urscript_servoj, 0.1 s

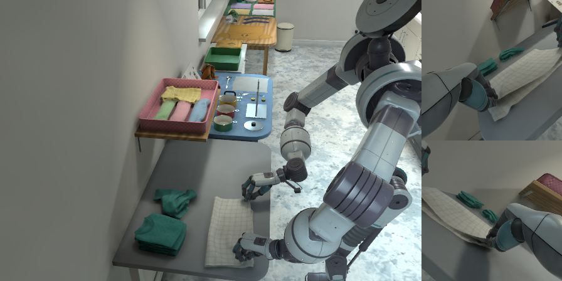R joints 48 31 -96 115 -39 -76 93, 486 77 779, 52 12 -85, 82 20 53, 0, tips 19 50 154, 29 63 155, 6 59 153. L joints -67 114 11 115 122 46 -29, 479 396 780, 32 -15 -94, -91 22 -34, 0, tips 20 -49 153, 31 -61 154, 7 -59 154. Torso joints 537. Base. Camera 456 1285 1892, 13 -82 -56, -99 -15 -1
servoj([0.8413, 0.5411, -1.6674, 2.0095, -0.6749, -1.3225, 1.6153]) # right
rq_move(255) # right
set_thumb([0.019, 0.050, 0.154]) # right
set_index([0.029, 0.063, 0.155]) # right
set_middle([0.006, 0.059, 0.153]) # right
servoj([-1.1657, 1.9827, 0.1943, 2.0048, 2.1343, 0.7944, -0.4989]) # left
rq_move(255) # left
set_thumb([0.020, -0.049, 0.153]) # left
set_index([0.031, -0.061, 0.154]) # left
set_middle([0.007, -0.059, 0.154]) # left
set_torso([0.537])
set_base([0.000, 0.000, 0.0000])

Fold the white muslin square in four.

servoj([0.8327, 0.5390, -1.6731, 2.0030, -0.6917, -1.3233, 1.6233]) # right
rq_move(254) # right
set_thumb([0.025, 0.083, 0.138]) # right
set_index([0.029, 0.039, 0.145]) # right
set_middle([0.007, 0.053, 0.149]) # right
servoj([-1.1629, 2.0406, 0.1373, 2.0008, 2.1306, 0.8624, -0.4514]) # left
rq_move(254) # left
set_thumb([0.025, -0.082, 0.138]) # left
set_index([0.028, -0.039, 0.145]) # left
set_middle([0.007, -0.050, 0.148]) # left
set_torso([0.536])
